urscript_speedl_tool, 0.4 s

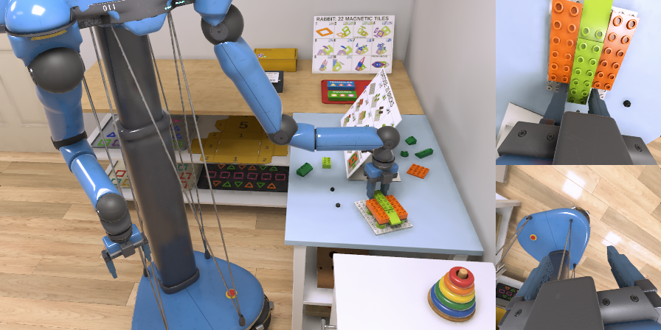R -387 941 789, 0 100 0, -83 0 -55, 94. L 387 941 1058, 0 100 1, -97 0 -25, 39. Base. Camera 1756, -3 60 80, 100 5 0

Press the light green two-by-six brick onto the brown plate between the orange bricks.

speedl(in_tool([0.000, 0.000, 0.000, 0.00, 0.00, 0.00]), a=5) # right
rq_move(0) # right
speedl(in_tool([0.078, 0.000, -0.057, 0.00, 0.00, 0.00]), a=5) # left
rq_move(229) # left
set_base([0.000, 0.000, 0.000])
